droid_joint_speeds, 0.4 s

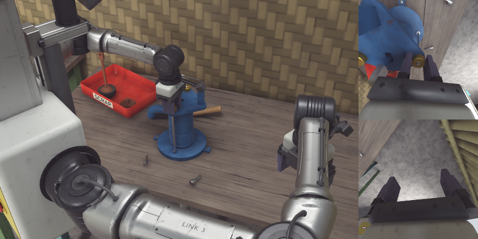R joints 104 71 -93 109 98 -98 39, 461 -401 357, 0 0 -100, 0 -100 0, 94. L joints 84 38 -91 104 84 -86 -2, 511 152 215, 0 0 -100, -93 -37 0, 29. Torso joints 307. Base. Camera -169 -809 1083, 47 63 -62, 79 -62 -4

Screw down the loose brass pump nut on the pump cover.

[0.00, 0.00, 0.00, 0.00, 0.00, 0.00, 0.00, 0.00, 0.05, 0.00, -0.06, 0.00, 0.04, 0.04, -2.22, 0.80, -0.002, 0.000, 0.000, 0.000]
